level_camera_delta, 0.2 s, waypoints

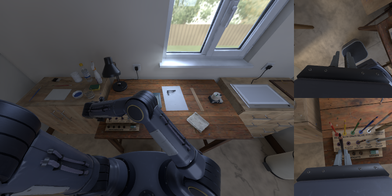R -283 629 356, 1 93 38, 100 0 -1, 7. L -472 497 -23, 0 100 0, 64 0 77, 23. Base. Head 0 50. Camera 781, 0 77 64, 100 0 0

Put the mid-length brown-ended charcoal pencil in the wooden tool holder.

R481521522509498500493 L500500500 B500500500
